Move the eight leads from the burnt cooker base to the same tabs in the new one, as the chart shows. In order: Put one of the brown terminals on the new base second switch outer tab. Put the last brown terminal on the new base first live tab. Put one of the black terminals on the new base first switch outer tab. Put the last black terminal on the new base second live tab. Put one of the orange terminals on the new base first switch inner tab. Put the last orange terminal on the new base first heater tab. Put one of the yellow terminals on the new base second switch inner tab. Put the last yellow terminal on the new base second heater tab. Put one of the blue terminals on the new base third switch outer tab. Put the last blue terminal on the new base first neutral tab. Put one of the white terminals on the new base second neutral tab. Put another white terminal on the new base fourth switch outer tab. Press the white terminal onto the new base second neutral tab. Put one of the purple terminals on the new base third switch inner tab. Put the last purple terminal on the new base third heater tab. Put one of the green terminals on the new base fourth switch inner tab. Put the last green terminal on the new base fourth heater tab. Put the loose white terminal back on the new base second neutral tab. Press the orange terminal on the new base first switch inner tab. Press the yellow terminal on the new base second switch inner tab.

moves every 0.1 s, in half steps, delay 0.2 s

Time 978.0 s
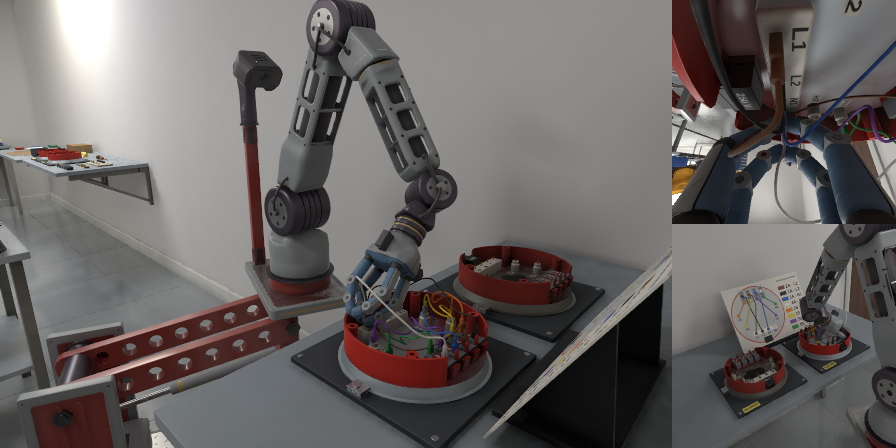C516 R506586415447569450568499426000t518493645i518507646m482504646r482495647e501467487

hold
R500502500
R500504500
hold
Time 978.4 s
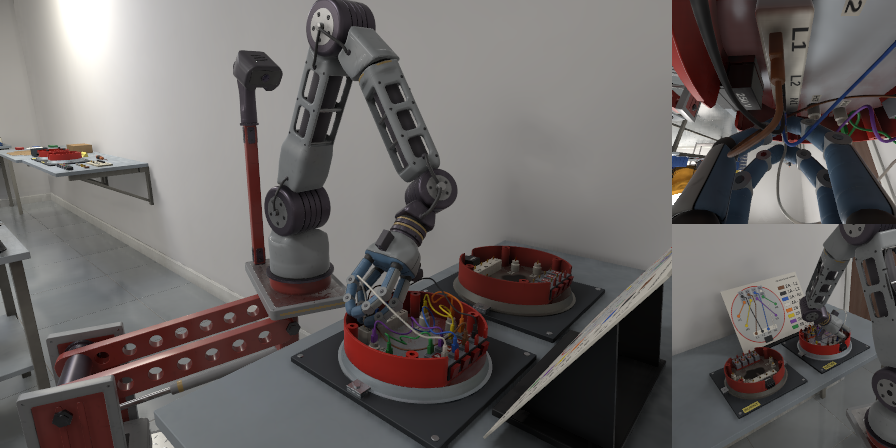C516 R506586415447569450568499426000t518493645i518507646m482504646r482495646e501467487

hold
hold
Rt500499498i500484491
Rt500491500i500508500
Rt500489500i500511500
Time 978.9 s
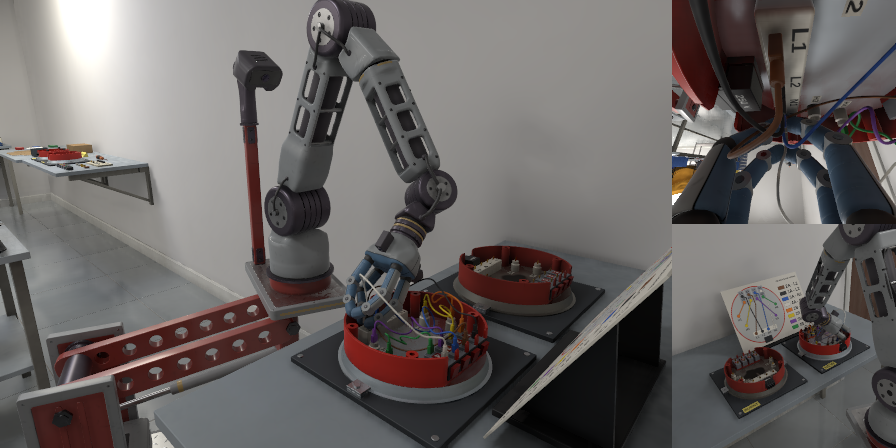C516 R506586415447569450568499426000t518493645i518508646m482504646r482495646e501467487

Rt500492500i500512500
Rt500500501i500506501r500548454
Rt500505501i500498501
Rt500509501i500494501
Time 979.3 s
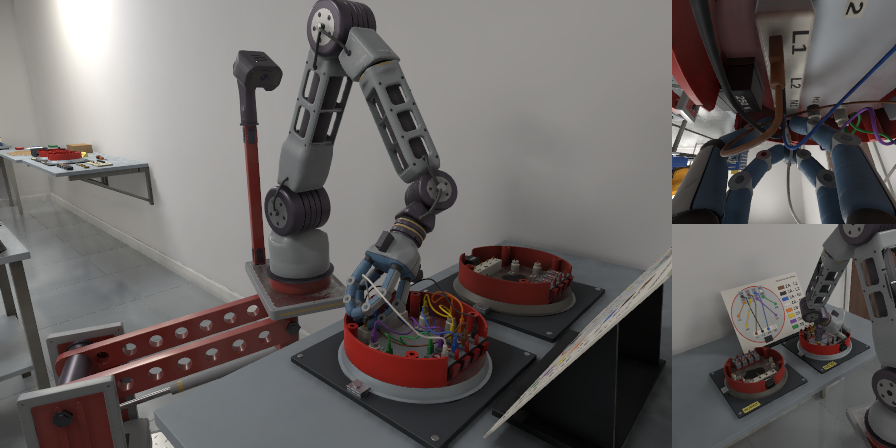C516 R506586415447569450568499426019t518482645i518517646m482504646r482495646e501467487

Rt500504500i500492500
Ri500487498
Ri500485497
Ri500483495
